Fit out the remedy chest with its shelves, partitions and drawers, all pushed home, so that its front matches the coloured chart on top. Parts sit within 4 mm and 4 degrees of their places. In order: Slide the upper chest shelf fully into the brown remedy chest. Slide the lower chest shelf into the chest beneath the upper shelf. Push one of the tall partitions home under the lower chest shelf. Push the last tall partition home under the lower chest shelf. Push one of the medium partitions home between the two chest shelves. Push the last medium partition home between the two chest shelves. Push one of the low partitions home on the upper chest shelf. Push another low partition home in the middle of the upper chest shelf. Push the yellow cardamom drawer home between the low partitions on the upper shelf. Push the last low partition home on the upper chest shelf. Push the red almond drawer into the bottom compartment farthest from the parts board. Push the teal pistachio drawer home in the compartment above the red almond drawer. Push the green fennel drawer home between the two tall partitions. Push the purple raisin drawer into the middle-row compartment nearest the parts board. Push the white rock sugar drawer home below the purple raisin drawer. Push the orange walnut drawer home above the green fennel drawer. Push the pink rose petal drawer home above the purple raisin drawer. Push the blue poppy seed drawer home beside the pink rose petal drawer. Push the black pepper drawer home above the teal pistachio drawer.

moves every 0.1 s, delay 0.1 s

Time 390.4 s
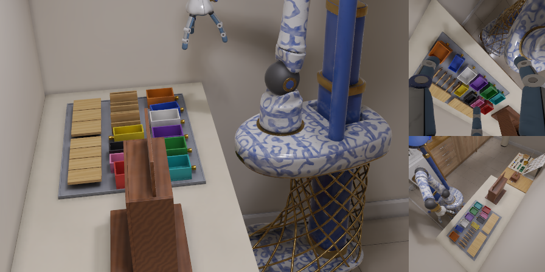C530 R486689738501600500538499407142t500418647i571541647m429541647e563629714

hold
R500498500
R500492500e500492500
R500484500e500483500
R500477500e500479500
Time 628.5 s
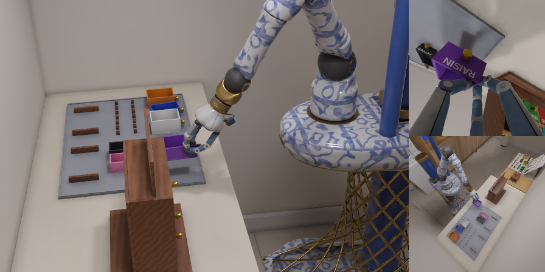C530 R478735633443582493513500401000t500490646i505504646m495504645e560617640

R516486441
R516486442
R516486442
R516486443
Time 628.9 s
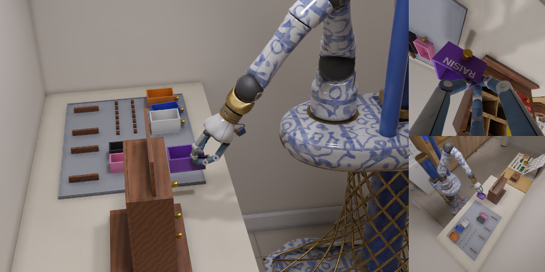C530 R485728607443582493513500401000t500490646i505504646m495504645e574619630

R515487446
R512489457
R507492468
R498495479
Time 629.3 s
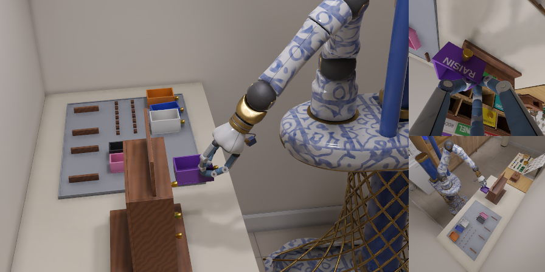C530 R489723587443582493513501401000t500490646i505504646m495504645e581623623

R491497487
R492498494
hold
hold
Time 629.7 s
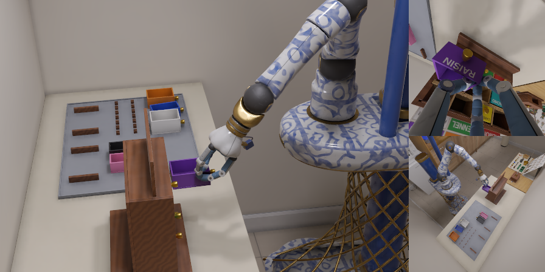C530 R487723584443582493513500401000t500490646i505504646m495504645e579624622

R500500500
R498501500500501501500
R496502500501502502500
R495502499502502502500
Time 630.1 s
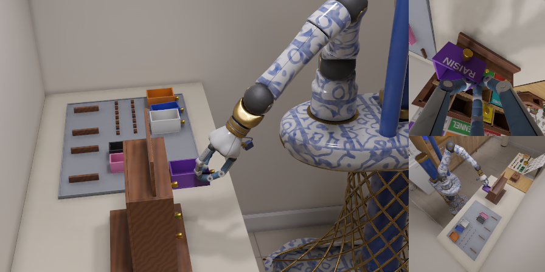C530 R486723584442581494511501401000t500490646i505504646m495504645e579625620

R494501499
R494501500501501501500
R495500500
R495499499
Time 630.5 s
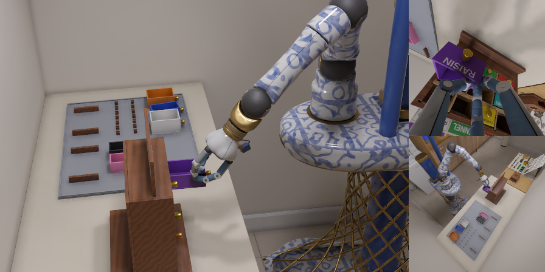C530 R483724583441580497510503401000t500490646i505504646m495504645e579627618

R494499500
R494500500
R496500500
hold
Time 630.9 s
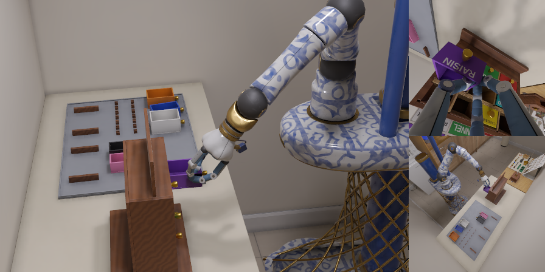C530 R481724583441580497510503401000t500490646i505504646m495504645e577628618

hold
R499500499
R493500498
R487499498
R484499498
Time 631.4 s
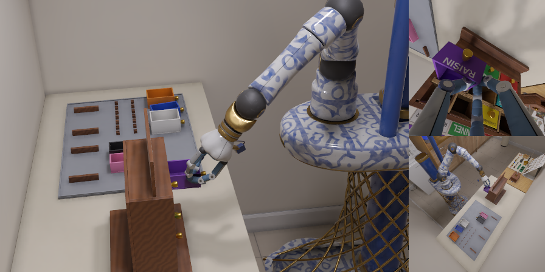C530 R479724583441580497510503401000t500490646i505504646m495504645e574629618

R485499497t500517490i481488485m519488486
R489499498t500506497i493496496m507496496
R493500500t500499500i501500500m499500500
R496500500t500499500i501500500m499500500
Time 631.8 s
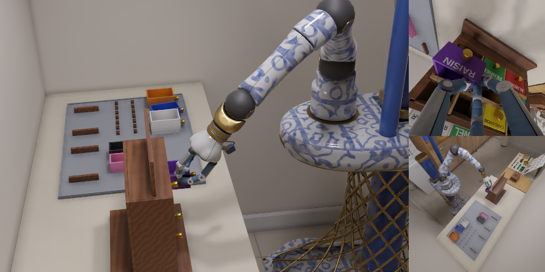C530 R473724582441580497510503401001t500489647i506505646m494505646e570630618

R497499500t500499500i501501500m499501500
Rt500498499i501501499m498501499
R500500500t500495499i506503499m495502499
R500500499t500491499i509504500m492504500
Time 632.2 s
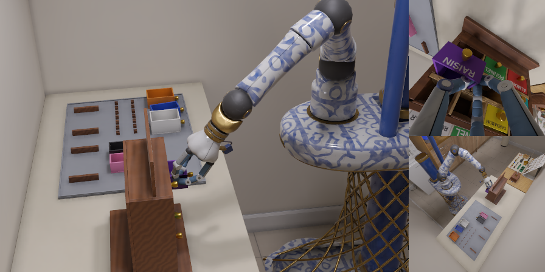C530 R472724582441580497510503401006t500487647i508506646m492506646e570630618

R501499499t500494500m492503501
R505493500i506502501
R510488501
R514488505500500502500
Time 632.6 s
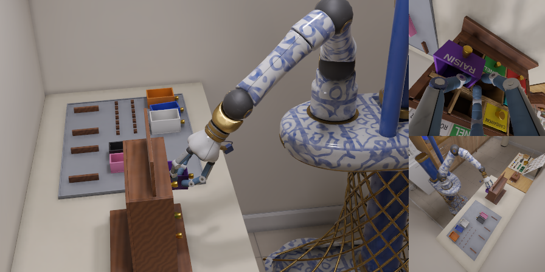C530 R473722582441580497510503401022t500480646i516510646m484509646e572629619

R516492510499499504500m499501500
R519499515497499506500
R520505519497499508500
R517510519498498507500
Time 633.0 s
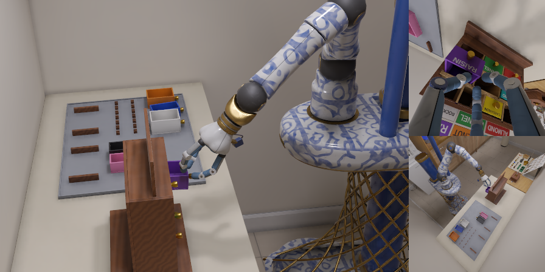C530 R481720586435576493511501401023t500480646i517510647m483510646e584626619

R511513516498499505500
R503515512
R497515508500500501500
R489510503
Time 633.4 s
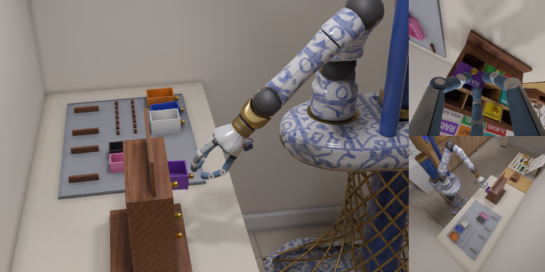C530 R485725592430571491512500401024t500480646i517510647m483510646e588629616

R483504499
R479500497
R477499496
R478500497
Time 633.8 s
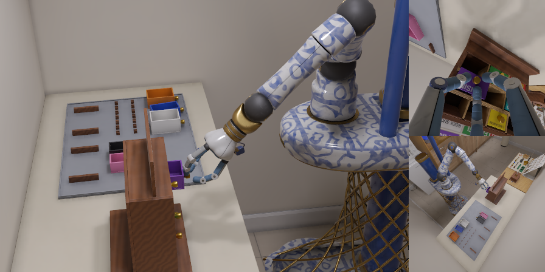C530 R478727592430571491513500401023t500480646i517510647m483510646e582631615

R481500497m499500501
R486499497
R492499499
R497500500
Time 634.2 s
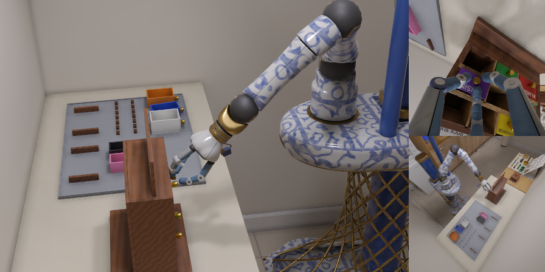C530 R469727591430571491513500401024t500480646i517510647m483510647e574632615

R499500500
Rm499500500
hold
R501500501
R509500504
R516500508
